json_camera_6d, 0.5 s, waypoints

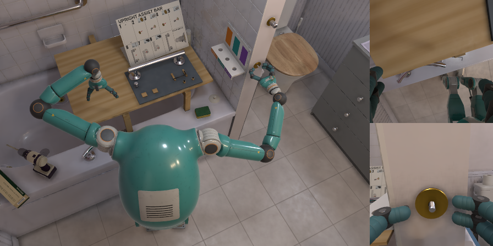R 407 -315 1747, -39 -81 45, 92 -32 22, 50, tips 0 -34 131, 12 33 132, -12 33 132. L -440 -141 1671, -1 52 85, 100 -5 5, 126, tips 0 75 145, 12 -74 147, -12 -74 147. Base. Camera 2329, 2 -53 -85
{"right": {"position": [0.407, -0.315, 1.747], "rotation": [0.030, -0.498, -0.867, 0.922, -0.321, 0.216], "gripper": 0.050, "thumb": [0.000, -0.034, 0.131], "index": [0.012, 0.033, 0.132], "middle": [-0.012, 0.033, 0.132]}, "left": {"position": [-0.440, -0.141, 1.671], "rotation": [-0.065, -0.850, 0.523, 0.998, -0.048, 0.047], "gripper": 0.126, "thumb": [0.000, 0.075, 0.145], "index": [0.012, -0.074, 0.147], "middle": [-0.012, -0.074, 0.147]}, "base": [0.000, 0.000, 0.000]}

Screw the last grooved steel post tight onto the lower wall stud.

{"right": {"position": [0.415, -0.300, 1.737], "rotation": [0.029, -0.498, -0.867, 0.922, -0.322, 0.216], "gripper": 0.051, "thumb": [0.000, -0.035, 0.132], "index": [0.012, 0.034, 0.133], "middle": [-0.012, 0.034, 0.134]}, "left": {"position": [-0.440, -0.141, 1.671], "rotation": [-0.065, -0.850, 0.523, 0.998, -0.048, 0.047], "gripper": 0.126, "thumb": [0.000, 0.075, 0.145], "index": [0.012, -0.074, 0.147], "middle": [-0.012, -0.074, 0.147]}, "base": [0.000, 0.000, 0.000]}
